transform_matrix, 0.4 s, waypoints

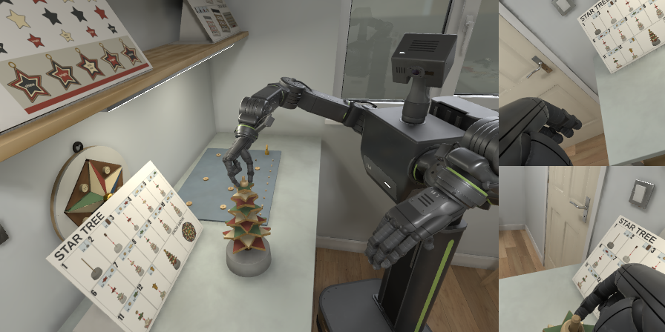R 573 89 286, -17 47 -87, 94 35 0, 15, tips 13 20 104, 13 58 106, 6 38 54, -9 36 47, -18 35 43. L 363 438 345, 0 0 -100, -100 0 0, 81, tips 13 10 103, 18 -89 104, 3 -90 105, -11 -90 102, -24 -88 86. Base. Camera 635 746 704, -11 -86 -49, -99 15 -5
right matrix: -0.308 0.935 -0.174 0.573 0.811 0.354 0.465 0.089 0.497 0.002 -0.868 0.286; gripper: 0.015; thumb: 0.013 0.020 0.104; index: 0.013 0.058 0.106; middle: 0.006 0.038 0.054; ring: -0.009 0.036 0.047; little: -0.018 0.035 0.043
left matrix: 0.000 -1.000 -0.001 0.363 -1.000 0.000 -0.002 0.438 0.002 0.001 -1.000 0.345; gripper: 0.081; thumb: 0.013 0.010 0.103; index: 0.018 -0.089 0.104; middle: 0.003 -0.090 0.105; ring: -0.011 -0.090 0.102; little: -0.024 -0.088 0.086
base: 0.000 0.000 0.000

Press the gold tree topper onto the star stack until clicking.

right matrix: -0.308 0.935 -0.174 0.572 0.811 0.354 0.465 0.088 0.497 0.002 -0.868 0.288; gripper: 0.018; thumb: 0.013 0.018 0.104; index: 0.012 0.061 0.106; middle: 0.005 0.036 0.062; ring: -0.009 0.035 0.053; little: -0.018 0.034 0.048
left matrix: 0.000 -1.000 -0.002 0.362 -1.000 0.000 -0.002 0.438 0.002 0.002 -1.000 0.347
